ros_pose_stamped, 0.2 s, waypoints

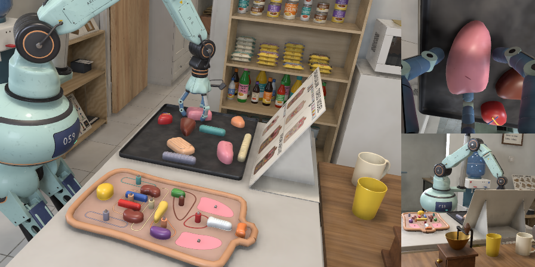R 381 344 24, -1 0 -100, -22 -97 0, 72, tips 0 -44 147, 38 22 147, -38 22 147. Base. Camera 677 -970 582, -18 88 -43, 97 24 8
pose: {position: {x: 0.3809, y: 0.3444, z: 0.0242}, orientation: {x: 0.994, y: -0.113, z: -0.003, w: 0.000}}
gripper: {position: 0.0719}
thumb: {thumb_x: 0.0000, thumb_y: -0.0438, thumb_z: 0.1468}
index: {index_x: 0.0381, index_y: 0.0222, index_z: 0.1467}
middle: {middle_x: -0.0380, middle_y: 0.0220, middle_z: 0.1468}
base: {forward: 0.0000, left: 0.0000, turn_left: 0.000}

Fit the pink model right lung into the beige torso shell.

pose: {position: {x: 0.3808, y: 0.3444, z: 0.0242}, orientation: {x: 0.994, y: -0.112, z: -0.003, w: 0.000}}
gripper: {position: 0.0624}
thumb: {thumb_x: 0.0000, thumb_y: -0.0397, thumb_z: 0.1468}
index: {index_x: 0.0346, index_y: 0.0196, index_z: 0.1467}
middle: {middle_x: -0.0346, middle_y: 0.0193, middle_z: 0.1467}
base: {forward: 0.0000, left: -0.0002, turn_left: 0.000}
